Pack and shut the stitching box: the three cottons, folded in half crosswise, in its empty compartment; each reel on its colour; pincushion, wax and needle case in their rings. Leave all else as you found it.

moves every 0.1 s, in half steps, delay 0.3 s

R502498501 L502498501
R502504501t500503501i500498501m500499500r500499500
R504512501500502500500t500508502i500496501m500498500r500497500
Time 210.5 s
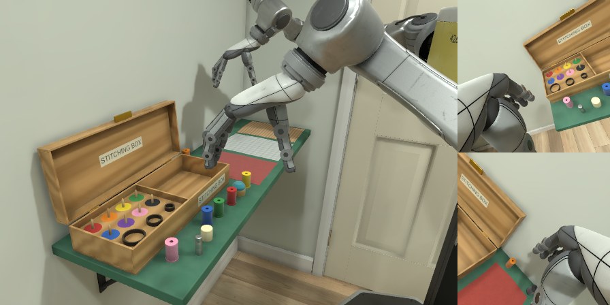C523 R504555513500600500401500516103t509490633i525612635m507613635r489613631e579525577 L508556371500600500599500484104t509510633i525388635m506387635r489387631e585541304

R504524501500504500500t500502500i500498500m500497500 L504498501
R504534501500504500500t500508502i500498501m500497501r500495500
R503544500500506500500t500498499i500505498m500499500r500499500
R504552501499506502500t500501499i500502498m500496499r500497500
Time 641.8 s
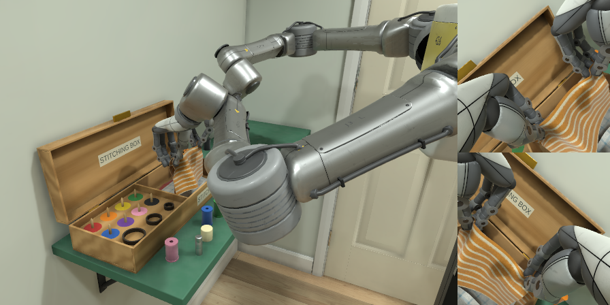C523 R477591479491600500402492518000t518545633i524559635m506559635r489554632e560522543 L464590448495600506579508439000t517458635i525445636m506446636r488449632e508554343

R511472496t501513495 L511472496495500496500t503478492
R510476497500500497500t501513495 L508476496497500498500t503478492
R507484498500500497500t501513495 L505482496t503478492
R506490499t501512495 L504488498498500499500t503478492
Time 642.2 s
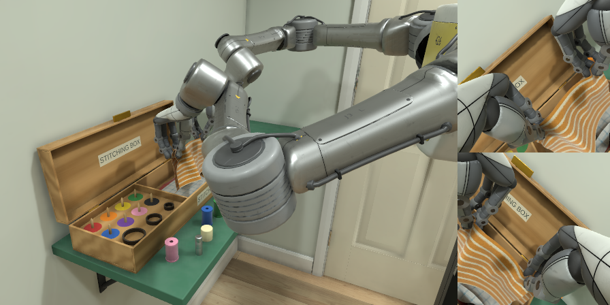C523 R479584478495600499402495518000t518545633i524559635m506559635r489554632e560517543 L466584447498600504579505439000t517458635i525445636m506446636r488449632e506550343

R503494500t501512495 Lt503478492
Rt501513495 L503496500t503478492
Rt501513495 Lt503478492
Rt501513495 Lt503478492
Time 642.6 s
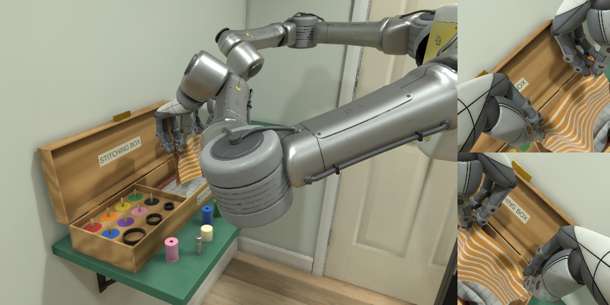C523 R480582478496600499402496518000t518545633i524559635m506559635r489554632e560516543 L466582447499600503579503438000t517458635i525445636m506446636r488449632e506549343

Rt501512495 Lt503478492
Rt501512495 Lt503478492
Rt501513495 Lt503478492
Rt501513495 Lt503478492
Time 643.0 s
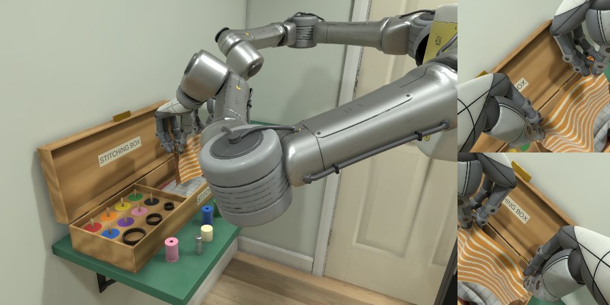C523 R480582478496600499402496518000t518545633i524559635m506559635r489554632e560516543 L466582447499600503579503438000t517458635i525445636m506446636r488449632e506548343

Rt501513495 Lt503478492
R504502498500502497500t501512495 L502502497498500499500t503478492
R505506496500504497500t501512495 L504506495498498499500t503478492
R505512496500506497500t501513495 L505508494498496496500t503478492e499496502
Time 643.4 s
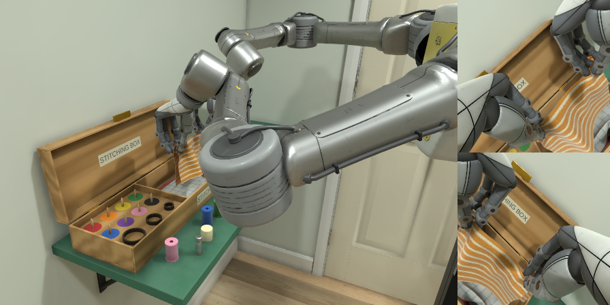C523 R480582478496600499402496518000t518545633i524559635m506559635r489554632e560516543 L466582447499600503579503438000t517458635i525445636m506446636r488449632e506548343

R506514495500506497500t501513495 L508508493496496495500t503478492
R510514493499506494500t501513495 L512506491495496494500t503478492
R514512491499506492500t501512495 L517506491493498492500t503478492
R517506491497504490500t501512495 L518502489493500492500t503478492
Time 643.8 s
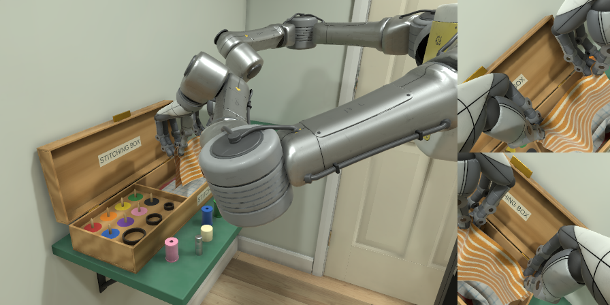C523 R481584477498600499402499521000t518545633i524559635m506559635r489554632e559517542 L467584446501600502580500440000t517458635i525445636m506446636r488449632e505548343

R521502489497502490500t501513495 L521498489493500492500t503478492
R524502488498500489500t501513495 L523498490493500490500t503478492
R523502490498500489500t501512495 L523498490493500490500t503478492
R521500489497500488500t501512495 L520498490492500491500t503478492
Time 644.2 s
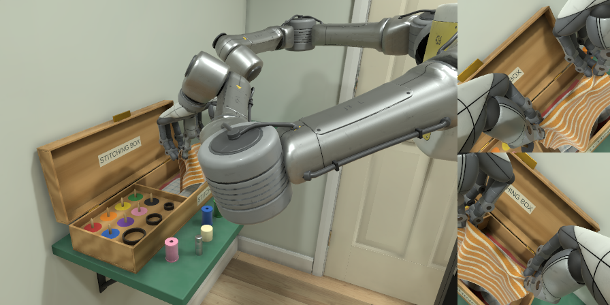C523 R484587475505600497403505524000t518545633i524559635m506559635r489554632e557518540 L471585443507600497580493441000t517458635i525445636m506446636r488449632e505547343

R521500489497500488500t501512495 L520500490492500491500t503478492
R520502490497500490500t501513495 L519502492493500492500t503478492
R519508492497500490500t501513495 L516506492495500494500t503478492
R515514494t501512495 L514514495t503478492
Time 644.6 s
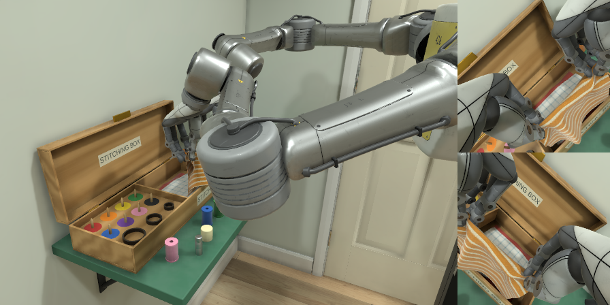C523 R489587473514599495404514524000t518545633i524559635m506559635r489554632e557518540 L475585441514599492580484442000t517458635i525445636m506446636r488449632e505545343

R511516496499500494500t501512495 L510518497500500497500t503478492
R508516499t501512495 L507516498498500499500t502478492
R506512499t501512495 L504512498498500499500t502478492
R506508499t501512495 L504510498t503478492
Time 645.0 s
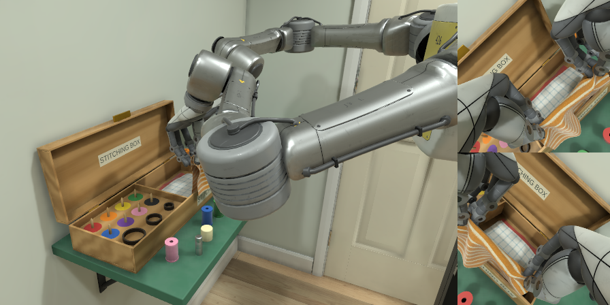C523 R492590471519598494405520524000t518545633i524559635m506559635r489554632e556520539 L478588440518598490579480442000t517458635i525445636m506446636r488449632e505546343

R506506499t501512495 Lt503478492
Rt501512495 L503500500t503478492
Rt501512495 Lt503478492i497512495
Rt501512495 Lt503478492
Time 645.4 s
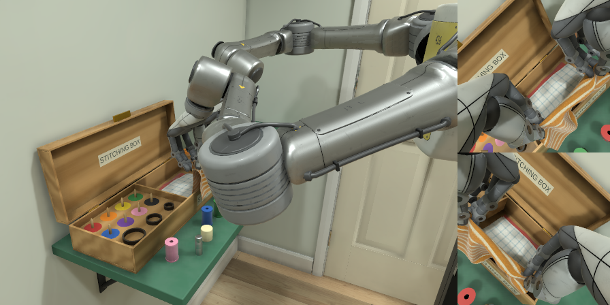C523 R493592471519598494405520524000t518545633i524559635m506559635r489554632e556521539 L478590440518598489579479442000t517458635i525445636m506446636r488449632e505548343

Rt501513495 L503498500t503478492
Rt501513495 Lt503478492
Rt501512495 Lt503478492
Rt501512495 Lt503478492
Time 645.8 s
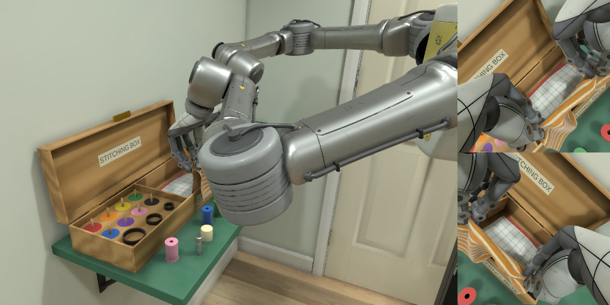C523 R493593471519598494405520524000t518545633i524559635m506559635r489554632e556521539 L478590440518598489579479442000t517458635i526446636m506446636r488449632e505548343

Rt501512495 Lt503478492
Rt501513495 Lt503478492
R500498500t501513495 L500500500t503478492
R498500503t501512495 L499502502t503478492
R494504505500500503500t501512495 L495504504502500501500t503478492
R492506507t501512495 L491506506502500504500t503478492
R490508507502500504500t501513495 L487508507502500504500t503478492
R488510509501500506500t501513495 L486510509504500505500t503478492
R486510509501500506500t501512495 L486510509504500505500t503478492
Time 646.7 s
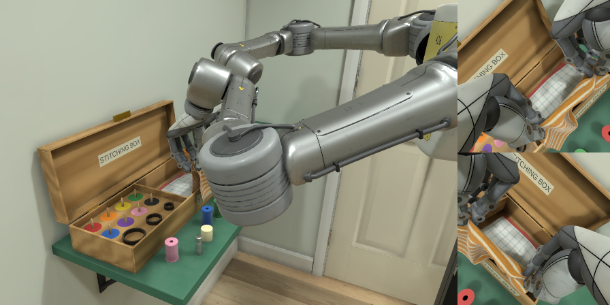C523 R491593471518598494405519524000t518545633i524559635m506559635r489554632e556522539 L477591440518598490579480442000t517458635i526446636m506446636r488449632e506548343

R486510512501500506500t501512495 L487512507504500505500t503478492
R486510509502500507500t501513495 L486512509504500505500t503478492
R486510509501500508500t501513495 L486512509505500506500t503478492
R486508509501500508500t501512495 L487510507504500508500t503478492
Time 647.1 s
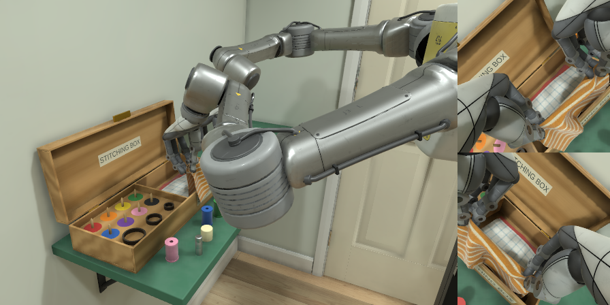C523 R488596473515599495404516524000t518545633i524559635m506559635r489554632e556523539 L473594442515599492580483442000t517458635i526446636m506446636r488449632e506550345

R487510510503502510500t501512495 L487512507504498508500t503478492
R488510509503502510500t501513495 L487512507506498509500t503478492
R487510507503500510500t501513495 L487512507507498508500t503478492
R486510509503500510500t501513495 L487512507507500508500t503478492
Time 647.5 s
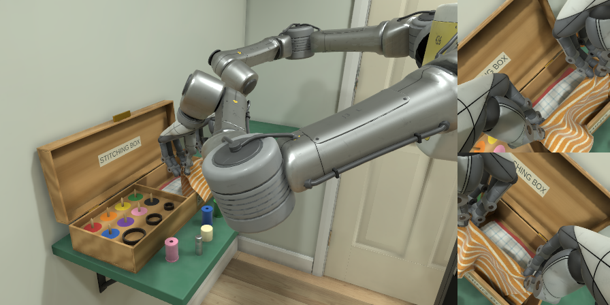C523 R484598475510599496404511524000t518545633i524559635m506559635r489554632e557525539 L470597444510599495580489441000t517458635i526446636m506446636r488449632e507553346

R487512510503502510500t501512495 L486512509507500508500t503478492
R487512510503502510500t501512495 L484512508506498509500t503478492
R487510507503500510500t501513495 L487512507506498509500t503478492
R487510507503500512500t501513495 L487512507507500510500t503478492
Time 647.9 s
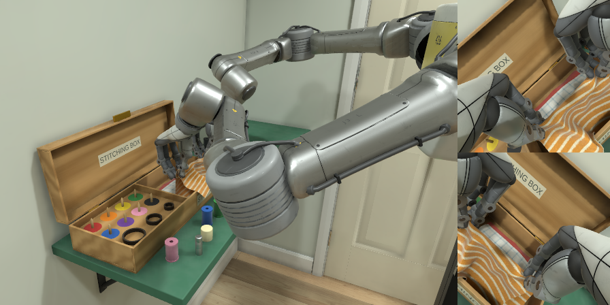C523 R480601477503600498403504525000t518545633i524559635m506559635r489554632e557526539 L466600446505600499581496442000t517458635i526446636m506446636r488449632e508556346

R488512509503502512500t501513495 L487512507507500510500t503478492
R488512509503502512500t501512495 L487514507507498510500t503478492e506514502
R487512507503500512500t501512495 L487514507509498512500t503478492e509518502
R487512507505500514500t501513495 L488514506509500512500t503478492
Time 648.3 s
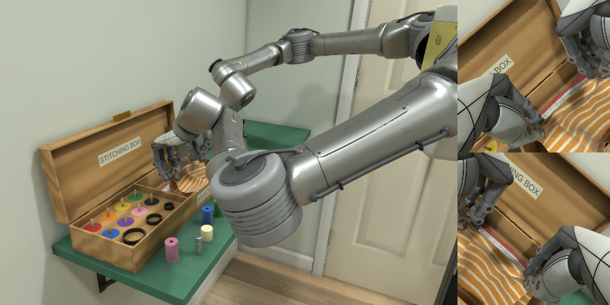C523 R477604479496600500403496526000t518545633i524559635m506559635r489554632e557528538 L462603448498600504582503442000t517458635i526446635m506446636r488449632e510560346

R488512509505500514500t501513495 L488514506507500510500t503478492
R488512506505502514500t501513495 L485514506506498512500t503478492
R487512507503502515500t501513495 L487512507507498513500t503478492
R487512507502500514500t501512495 L488514506509500512500t503478492
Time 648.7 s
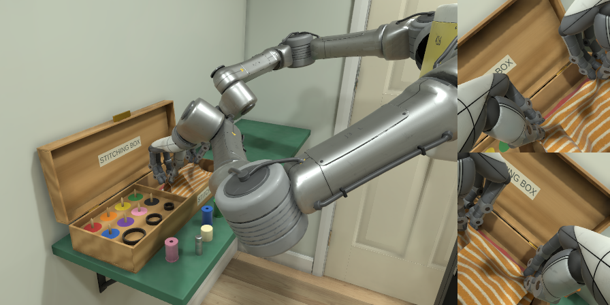C523 R473607481487599503404487526000t518545633i524559635m506559635r489554632e557531538 L459606450491599509581513443000t517458635i526446635m506446636r488449632e512564346

R487512507503500512500t501512495 L488514506509500512500t503478492
R490510507505502514500t501513495 L488512506507500510500t503478492
R491508506503502512500t501513495 L491510506506500509500t503478492
R495506504502500507500t501513495 L493506502505498506500t503478492
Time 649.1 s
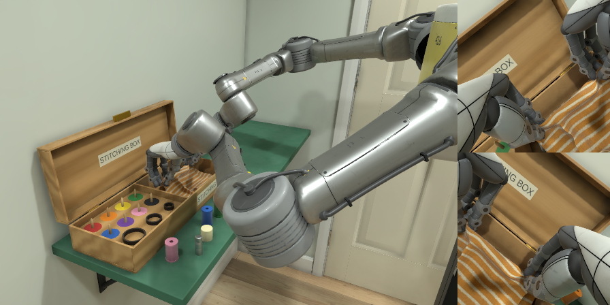C523 R469610483477597505406477526000t518545633i524559635m506559635r489554632e558535537 L455609452483597514580522445000t517458635i526446635m506446636r488449632e515569347

R498502503502500504500t501512495 L496504502504498505500t503478492
R499500502502500504500t501513495 L499500502502500504500t503478492
Rt501513495 Lt503478492
R503498500t501513495 Lt503478492
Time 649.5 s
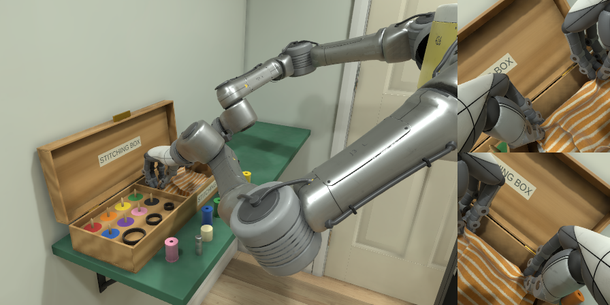C523 R467611484471595507408470526000t518545633i524559635m506559635r489554632e558537537 L453611453477596518579529446000t517458635i526446635m506446636r488449632e517572348

Rt501513495 Lt503478492
Rt501512495 Lt503478492
R503496500t501512495 L503494500t503478492
R503490500t501513495 L503490500502500501500t503478492
R503484500t501513495 L501484498t503478492
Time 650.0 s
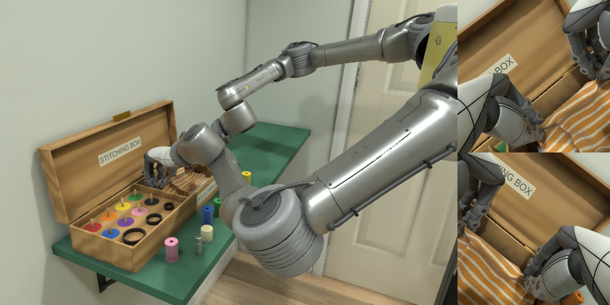C523 R467612484470595507409469526000t518545633i524559635m506559635r489554632e558538537 L452612453476595518579530446000t517458635i526446635m506446636r488449632e518573348

R503480500500500503500t501513495 L502480497t503478492
R504474498t501512495e502496504 L504472498502502501500t503478492
R504470498500498503500t501513495 L504468498t503478492
R504470498t501513495 L504468498500502503500t503478492
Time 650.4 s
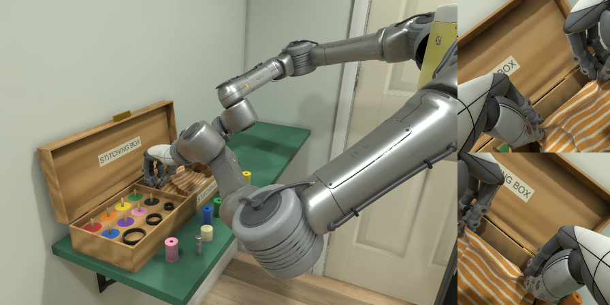C523 R467609484469595508409468526000t518545633i524559635m506559635r489554632e558536537 L452609453476595519579531447000t517458635i526446635m506446636r488449632e517572347

R504470498t501513495 L504468498t503478492
R502470497500498503500t501512495 L502468497502500501500t503478492e490482497
R501470498t501512495 L501468498503500502500t503478492e491484496
R500470500500498503500t501513495 L500468500502502504500t503478492
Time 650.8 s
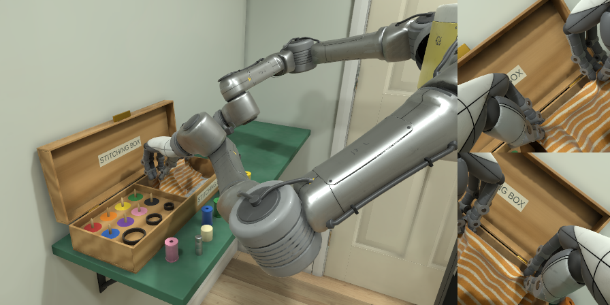C523 R467603484468594507409467525000t518545633i524559635m506559635r489554632e559534539 L453603453474595520577532446000t517458635i526446635m506446636r488449632e516569345

R499470502502500504500t501513495 L497468500502502504500t503478492
R497470500502500504500t501513495 L497466500t503478492
R496470502502498504500t501512495 L497468500503502502500t503478492
R493470502501498506500t501512495 L494470501502502504500t503478492
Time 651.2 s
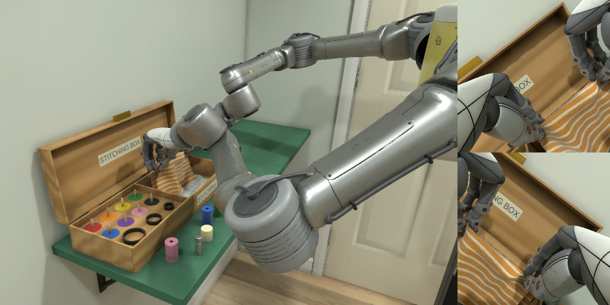C523 R467597484465593508410464524000t518545633i524559635m506559635r489554632e559530540 L452596453472594522576535446000t517458635i526446635m506446636r488449632e514566344

R493472502t501513495 L493472502502502504500t503478492
R489478504502498504500t501513495 L491476506502500504500t503478492
R487486507501498506500t501513495 L487482507504500505500t503478492
R486494509501500506500t501512495 L484490508t503478492
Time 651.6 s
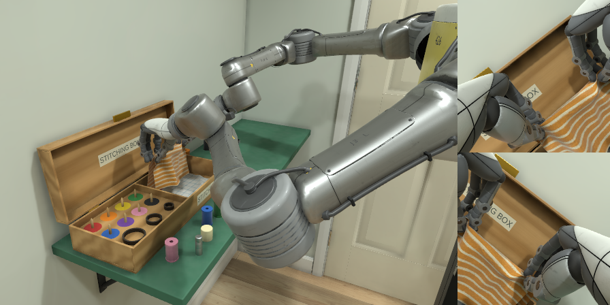C523 R465591484462592508411462523000t518545633i524559635m506559635r489554632e559527541 L451590453471593524575538445000t517458635i526446635m506446636r488449632e513564343

R486496509t501512495 L484496508503500502500t503478492
R488498506500500503500t501513495 L488498506503500502500t503478492
R492498504500500503500t501513495 L492500504t503478492
Rt501513495 L497498500500500503500t503478492
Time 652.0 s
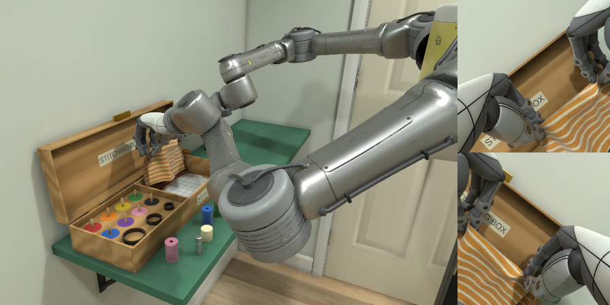C523 R461589486460591509412459522000t518545633i524559635m506559635r489554632e559527541 L447588455468591526574541446000t517458635i526446635m506446636r488449632e512563345

Rt501512495 Lt503478492
Rt501512495 Lt503478492
Rt501513495 Lt503478492
Rt501513495 Lt503478492
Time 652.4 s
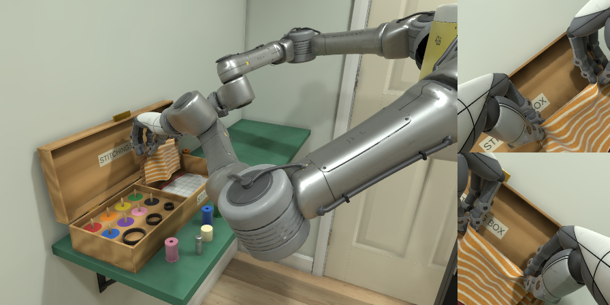C523 R460589487459591509412458522000t518545633i524559635m506559635r489554632e558527540 L445588455467591526573542446000t517458635i526446635m506446636r488449632e512564346

Rt501513495 Lt503478492
Rt501512495 Lt503478492
R504498498t501513495 L504496498498500499500t503478492
R507496498500500497500t501513495 L507496498498500496500t503478492
R511492496498500493500t501513495 L511492496496500495500t503478492
R515488494497500490500t501512495 L515490494495500494500t503478492
R519486492497500488500t501512495 L518488493493500490500t503478492
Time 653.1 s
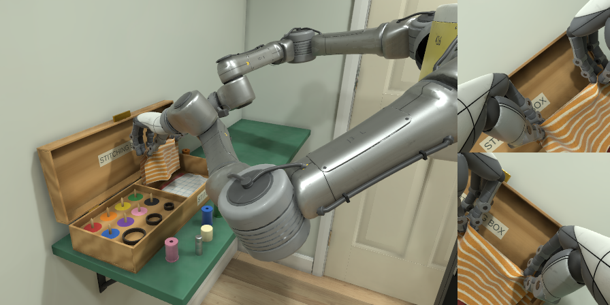C523 R460589486459591509412458522000t518545633i524559635m506559635r489554632e558527540 L446588455468591525574541446000t517458635i526446635m506446636r488449632e512563346

R520486490498500486500t501513495 L522486491491500488500t503478492e481464498
R520486490497500485500t501513495 L523486490490500487500t503478492e482464497
R521486489497500485500t501513495 L522486491490500487500t503478492
R520486490495500486500t501512495 L520488493491500488500t503478492
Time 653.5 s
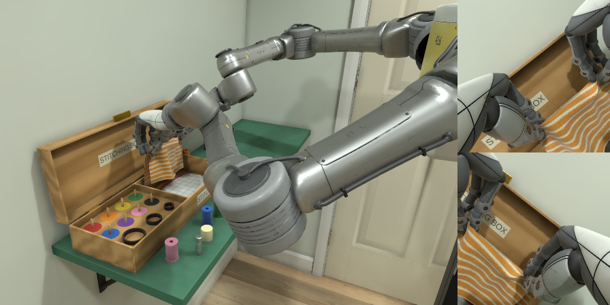C523 R464587485467594507409466523000t518545633i524559635m506559635r489554632e558523541 L449586453475594521576533444000t517458635i526446635m506446636r488449632e510558345

R519490492497500488500t501512495 L518488493493500490500t503478492
R514492495499500492500t501513495 L513492493495500494500t503478492
R508494496499500494500t501513495 L508494496496500495500t503478492
Rt501512495 L506496499t503478492
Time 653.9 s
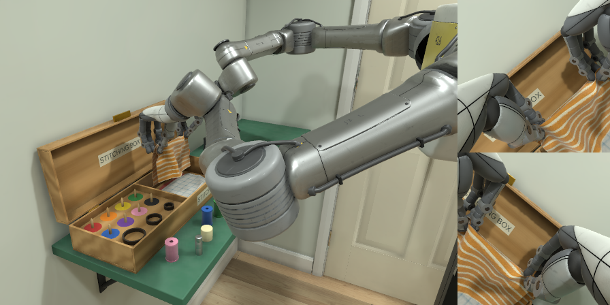C523 R468585482477597504406476524000t518545633i524559635m506559635r489554632e558520541 L454584451483597515579523443000t517458635i526446635m506446636r488449632e507553344

Rt501512495 Lt503478492
R503498500t501513495 Lt503478492
Rt501513495 Lt503478492
Rt501512495 Lt503478492
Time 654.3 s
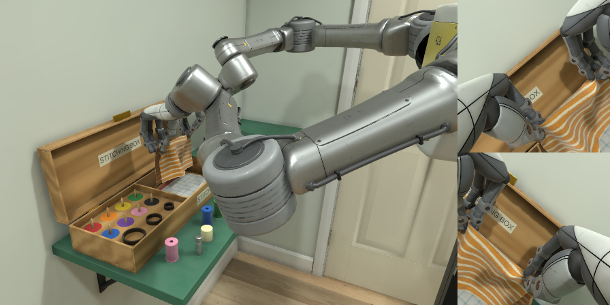C523 R469585482479598504405479524000t518545633i524559635m506559635r489554632e558519540 L455584451485598514579520442000t517458635i526446635m506446636r488449632e507552344

Rt501512495 Lt503478492
Rt501513495 Lt503478492
R503500500t501513495 L503500500t503478492
R503504500t501512495 L503504500t503478492
R502510501t501512495 L503510500500500503500t503478492
R502516501500500503500t501513495 L501516498t503478492
R503520500t501513495 L500520500503500502500t503478492
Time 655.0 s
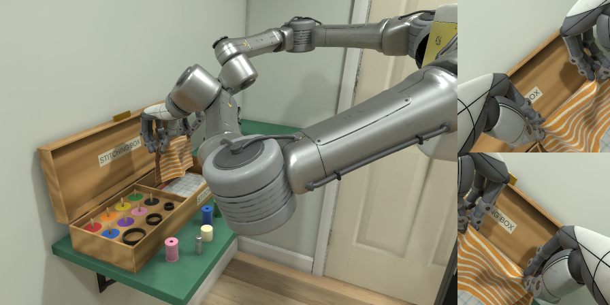C523 R469585482479598504405479524000t518545633i524559635m506559635r489554632e557519540 L455584451485598514579520442000t517458635i526446635m506446636r488449632e507552344

R503524500500500503500t501512495 L502524501503500502500t503478492
R500524503501500506500t501512495 L500522500502500504500t503478492
R498520503501500506500t501513495 L494518501502500507500t503478492
R491512506501500508500t501513495 L488512506506500509500t503478492
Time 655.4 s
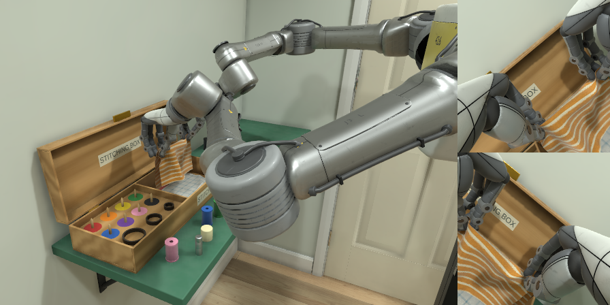C523 R469589482478597504406478524000t518545633i524559635m506559635r489554632e557522540 L454588451483597515579522443000t517458635i526446635m506446636r488449632e509556344

R486506509503500512500t501512495 L484504508507500510500t503478492
R483502509505500514500t501512495 L480500510509500512500t503478492
R483500509505500514500t501513495 L480500510509500512500t503478492
R480500510502500514500t501513495 L480500510509500512500t503478492
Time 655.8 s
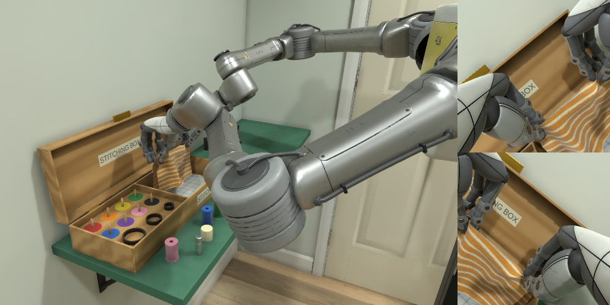C523 R467593483473596505407473524000t518545633i524559635m506559635r489554632e558525540 L452591452479596518578528443000t517458635i526446635m506446636r488449632e511560344

R480500510502500514500t501513495 L480500510509500512500t503478492
R484500511503500512500t501512495 L484504508507500510500t503478492
R490504507504500511500t501512495 L489506504507500508500t503478492e505512506
R492504504504500508500t501513495 L496504502505500506500t503478492
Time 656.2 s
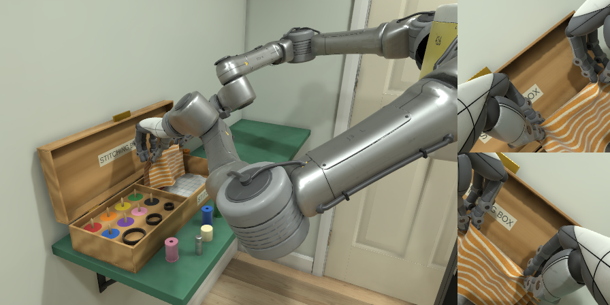C523 R462593485464593507410463523000t518545633i524559635m506559635r489554632e558528540 L447591454471593523575537445000t517458635i526446635m506446636r488449632e512564346

R496502502501500506500t501513495 L499504502t503478492
R499500502t501513495 Lt503478492
Rt501512495 Lt503478492
Rt501512495 Lt503478492
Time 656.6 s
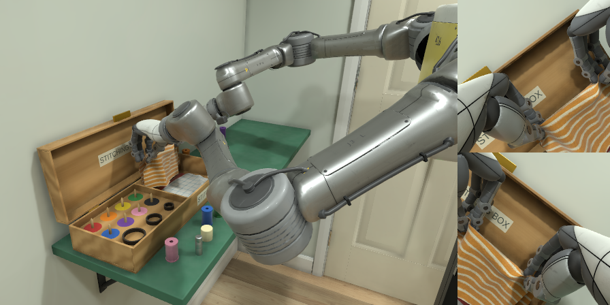C523 R459594487458590509412457522000t518545633i524559635m506559635r489554632e558530539 L444593455467590527573543447000t517458635i526446635m506446636r488449632e514566347

Rt501513495 L501498498t503478492
Rt501513495 Lt503478492
Rt501513495 Lt503478492
Rt501512495 L503498500t503478492
R506500499t501512495 L506500499t503478492
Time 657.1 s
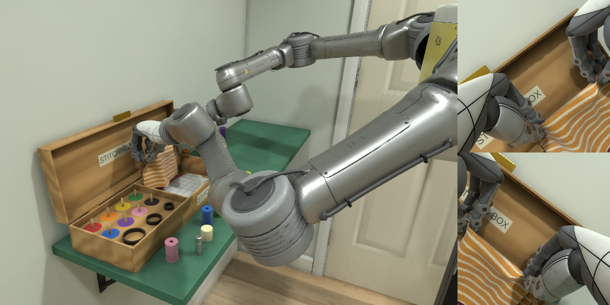C523 R458594487457590509413456522000t518545633i524559635m506559635r489554632e558530539 L444593456466590527573543447000t517458635i526446635m506446636r488449632e514567347

R507502498t501513495 L507502498t503478492
R510506497501500498500t501513495 L510504497498500499500t503478492
R512508497500500497500t501513495 L512508497t503478492
R516510495498500496500t501512495 L514512495498500496500t503478492
R518512493498500496500t501512495 L516516495498500496500t503478492
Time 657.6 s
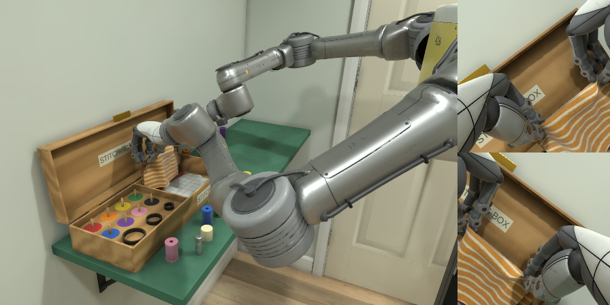C523 R459595487457590509413456522000t518545633i524559635m506559635r489554632e558531539 L445594455466590527573543447000t517458635i526446635m506446636r488449632e514567346

R518514493499500494500t501513495 L518514493497500498500t503478492
R519514492499500494500t501513495 L520514493497500498500t503478492
R519512492t501512495 L518514493498500496500t503478492
R519514495498500496500t501512495 L518516493496500495500t503478492
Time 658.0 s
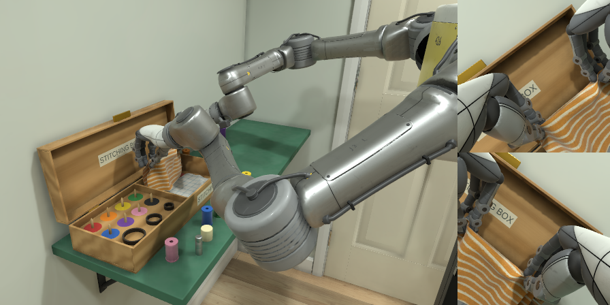C523 R462598485460591508411459522000t518545633i524559635m506559635r489554632e559532539 L448597454469591525574540446000t517458635i526446635m506446636r488449632e515568345

R519514495499500494500t501513495 L518514493t503478492
R518512493499500494500t501513495 L518514493498500496500t503478492
R519512492t501512495 L519514492498500496500t503478492
R519512492498500496500t501512495 L519512492496500495500t503478492
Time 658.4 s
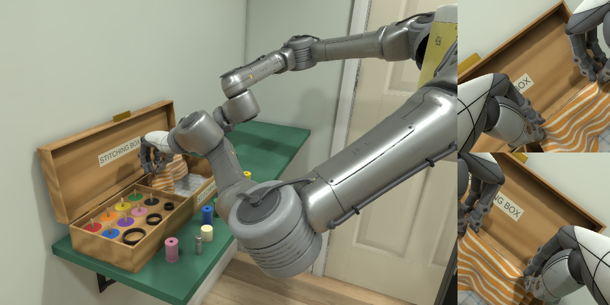C523 R466601484463593508410462523000t518545633i524559635m506559635r489554632e559533540 L451601453471593523575537445000t517458635i526446635m506446636r488449632e516570344

R519512492499500494500t501513495 L520512493t503478492
R519512492499500494500t501513495 L520512493497500498500t503478492
R520514493t501512495 L519514492495500496500t503478492
R520514493498500496500t501512495 L519512492496500495500t503478492
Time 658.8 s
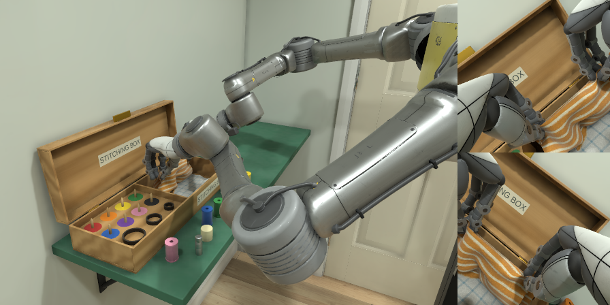C523 R470604482466594507409466523000t518545633i524559635m506559635r489554632e559534539 L455604451474594522576534445000t517458635i526446635m506446636r488449632e518571342

R518512493499500494500t501513495 L519512492498500496500t503478492
R518510493499500494500t501513495 L520512493498500496500t503478492
R519510492499500494500t501512495 L520512493496500495500t503478492e498496496
R522512491498500493500t501512495 L520512493495500494500t503478492
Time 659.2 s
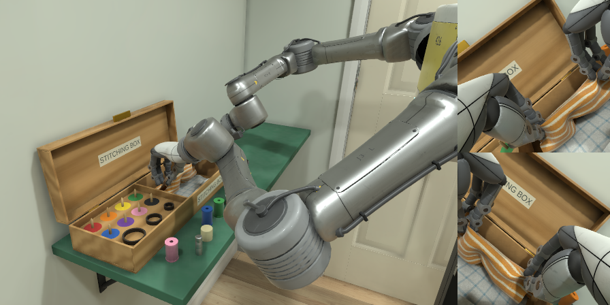C523 R473608481469595506408469523000t518545633i524559635m506559635r489554632e560536539 L459607449477595520577530444000t517458635i526446635m506446636r488449632e519572341

R520510490498500493500t501513495 L519510492495500494500t503478492
R519510492498500493500t501513495 L520508493495500494500t503478492
R519508492498500493500t501512495 L519508495495500494500t503478492
R516506492499500494500t501512495 L516508495t503478492
